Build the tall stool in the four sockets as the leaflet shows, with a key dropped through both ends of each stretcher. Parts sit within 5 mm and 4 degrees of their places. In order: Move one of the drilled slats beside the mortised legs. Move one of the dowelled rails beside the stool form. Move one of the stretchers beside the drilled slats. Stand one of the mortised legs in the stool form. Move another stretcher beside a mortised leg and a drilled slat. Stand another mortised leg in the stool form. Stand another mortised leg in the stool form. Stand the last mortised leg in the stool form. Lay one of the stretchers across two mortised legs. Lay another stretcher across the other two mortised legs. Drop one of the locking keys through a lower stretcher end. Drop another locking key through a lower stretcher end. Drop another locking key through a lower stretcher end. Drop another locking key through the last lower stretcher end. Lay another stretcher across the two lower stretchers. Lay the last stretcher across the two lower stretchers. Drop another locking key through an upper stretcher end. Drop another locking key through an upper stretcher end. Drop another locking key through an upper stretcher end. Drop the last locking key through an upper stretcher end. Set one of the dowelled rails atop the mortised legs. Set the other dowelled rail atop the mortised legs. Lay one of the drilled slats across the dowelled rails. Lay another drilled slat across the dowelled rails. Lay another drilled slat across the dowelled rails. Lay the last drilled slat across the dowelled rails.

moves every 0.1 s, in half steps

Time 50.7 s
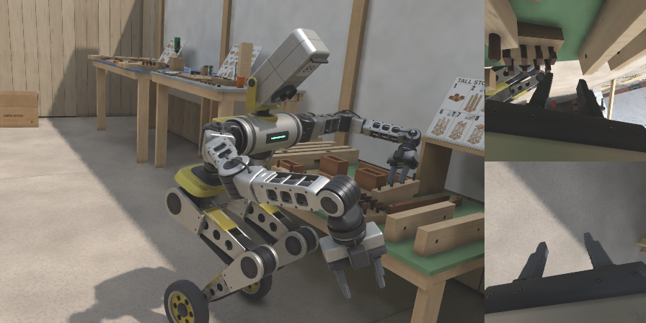C515 R579612436538592512592461506059e513574485 L659612630459570441553465423040e617568695

hold
L500500500
hold
hold
L516508513505498495500
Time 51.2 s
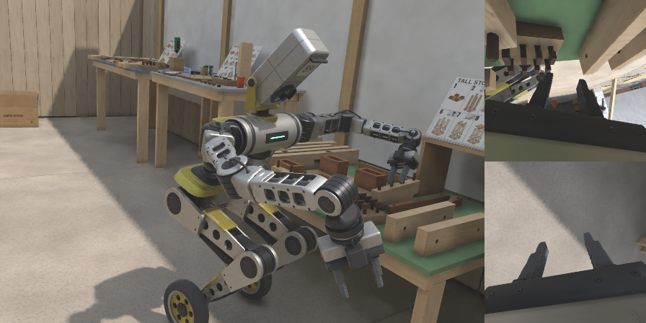C515 R578611436539591512592460505059e512574485 L659612629459570441553465422040e617569694

L535518526512496489500
L550524537517496485500
L560526543520496483500
L562524542524496482500
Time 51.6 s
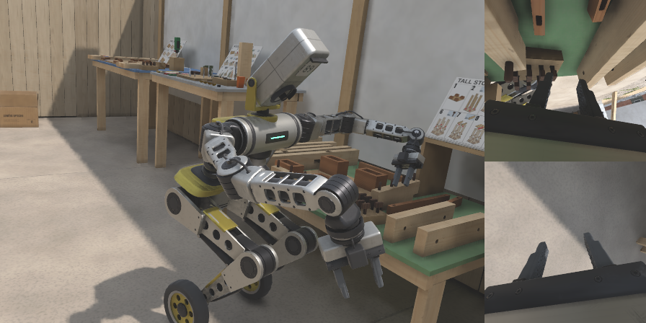C515 R578611436539591512592460505059e512574485 L669617637468580448552469420040e620569692

L562520540527496483500
L562516540527496483500
L564516542527496483500
L563518546527496485500
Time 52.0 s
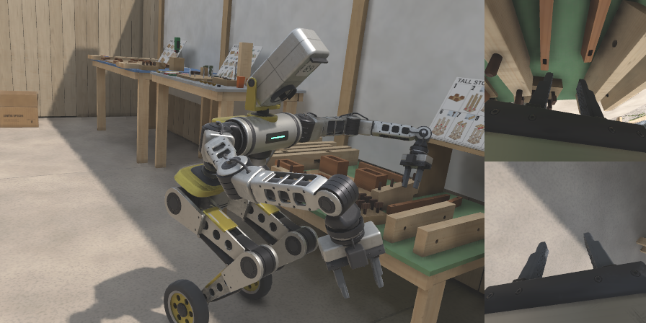C515 R578611436539591512592460505059e512574485 L682620646480591464551479417040e624570687

L562522550528496487500
L561522555527496485500
L560520557527496485500
L556518558527496485500
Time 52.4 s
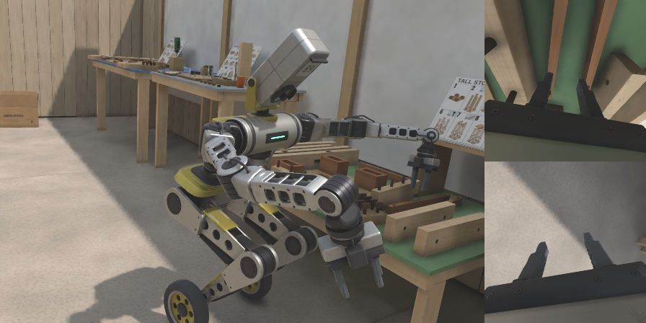C515 R578611436539591512592460505059e512574485 L695625657490598483552490415040e630572679

L551516557525498485500
L541512549521498486500
L530508538518498489500
L518504522511498493500
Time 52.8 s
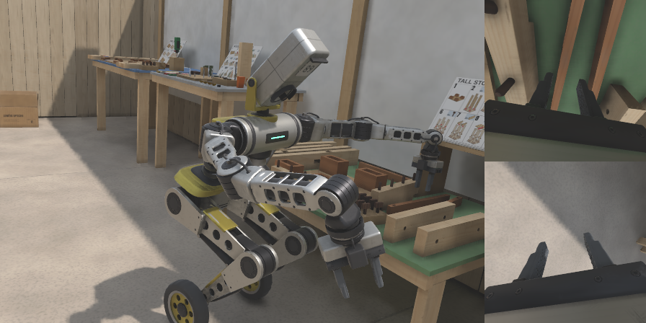C515 R578611436539591512592460505059e512574485 L704628668498600498553499415040e633572674

hold
hold
hold
L498534500
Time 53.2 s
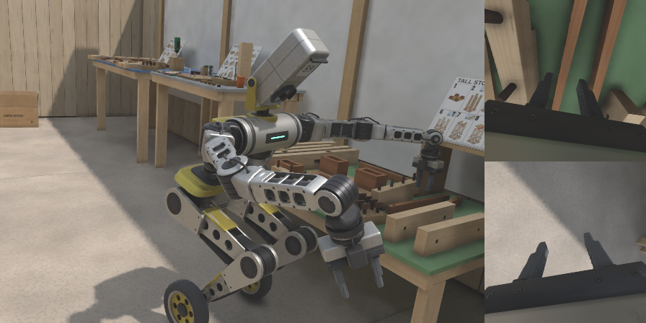C515 R578611436539591512592460505059e512574485 L705628669500600500553500415040e633572674

L497566503
L499572502500498500500
L498556500
L500542500
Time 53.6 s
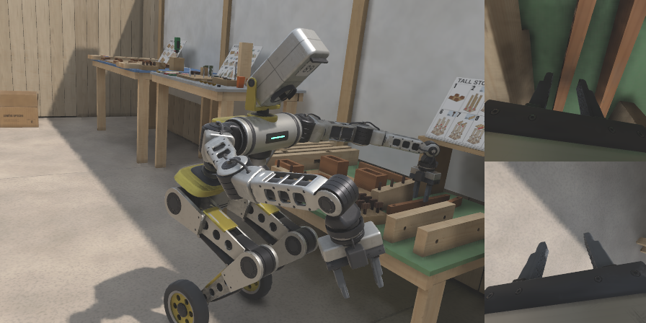C515 R578611436539591512592460505059e512574485 L704641669500600500554500416040e633577673

L500530502
L500520500
L500514500
L500508500
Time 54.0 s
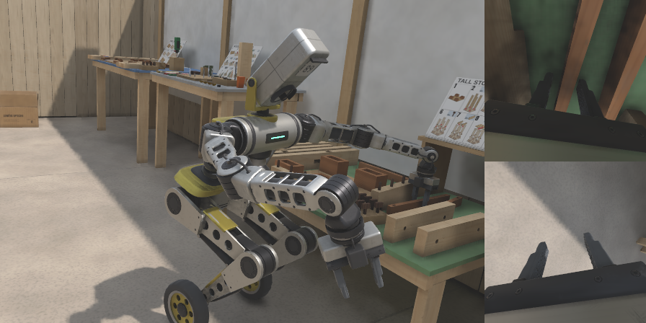C515 R578611436539591512592460505059e512574485 L704646669500600500554500416040e633579672

hold
hold
L500500500500500500460
hold
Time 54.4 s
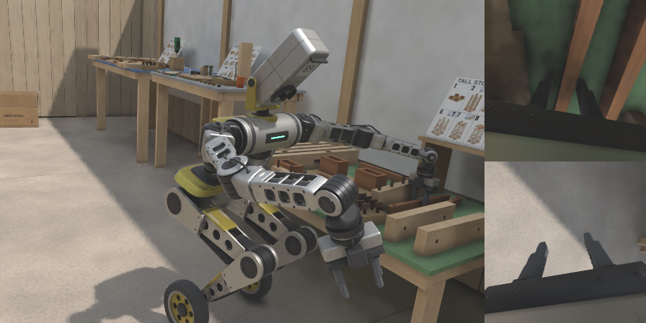C515 R578611436539591512592460505059e512574485 L704647669500600500554500416025e633579672

hold
hold
L500498500
L500488500
L500474500
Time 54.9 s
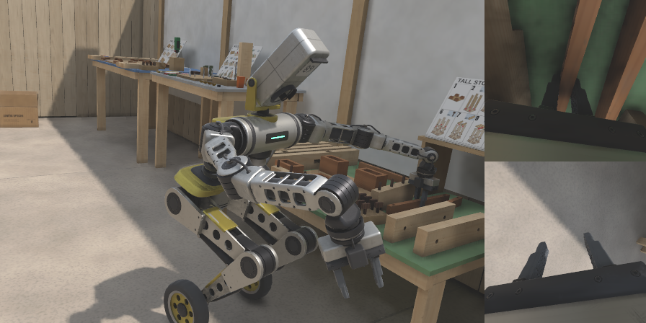C515 R578611436539591512592460505059e512574485 L704646669500600500554500416018e633578672

L500458500
L500448500
L500444500
L500448500
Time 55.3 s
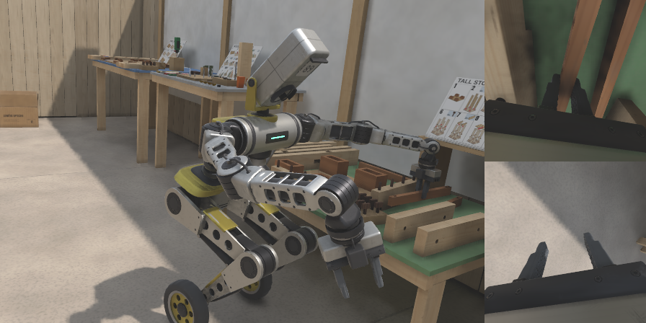C515 R578611436539591512592460505059e512574485 L704637669500600500554500416018e632575674

L500468500
L500488500
hold
hold
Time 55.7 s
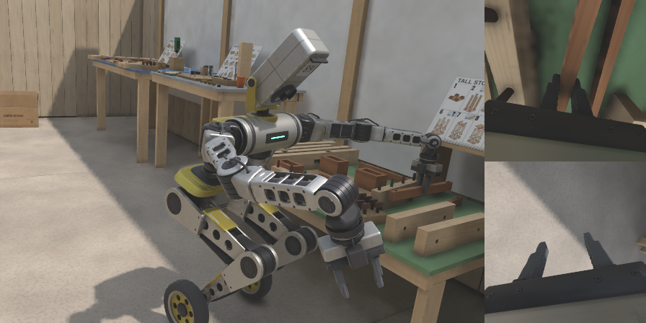C515 R578611436539591512592460505059e512574485 L704632669500600500554500416018e632573675

L495486481
L488472460e495484514
L482458438
L477454423
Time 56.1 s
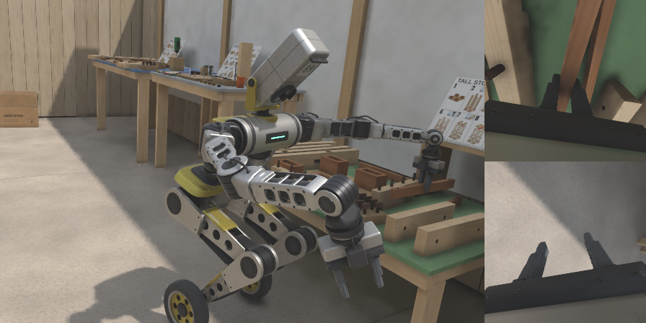C515 R578611436539591512592460505059e512574485 L701625659500600500554500416018e631571677

L472458412
L471468408
L472480404
L471488402
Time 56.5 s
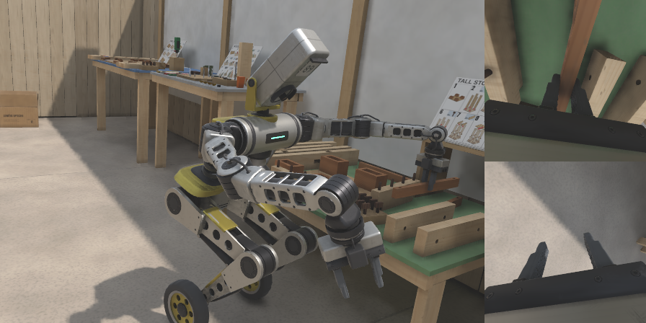C515 R578611436539591512592460505059e512574485 L695619639500600500554500416018e632570675

L471490402
L471488402
L471484402
L469484403
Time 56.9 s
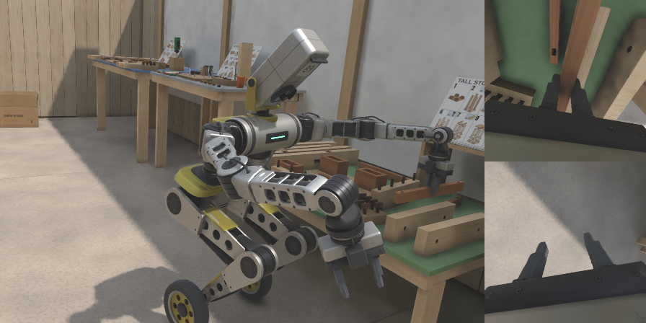C515 R578611436539591512592460505059e512574485 L690617621500600500554500416018e636570668

L470488404
L472496404e517494446
L472510404
L473522410
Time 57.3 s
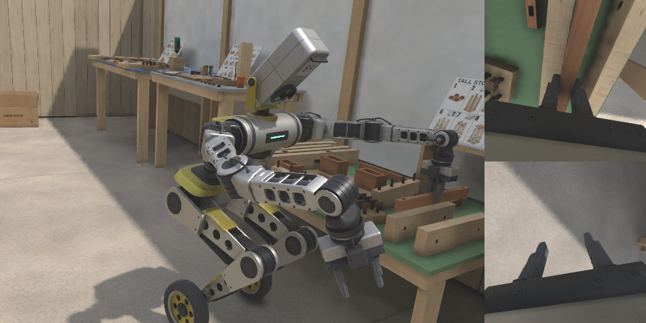C515 R578611436539591512592460505059e512574485 L683617598500600500554500416018e639569656

L478526427
L484526444
L491542471
L498562492
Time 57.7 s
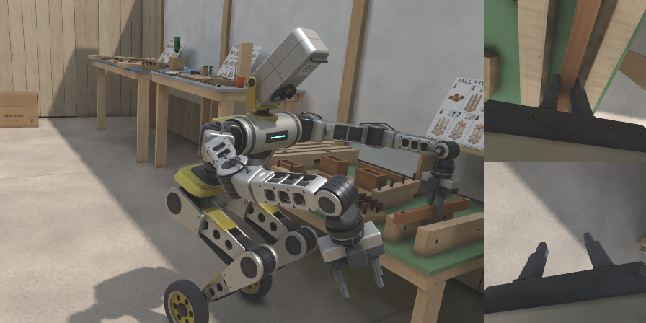C515 R578612436539591512592460505059e512574485 L680625588500600500554500416018e641572648

L500570500
L500568500
L500560500
L500550502
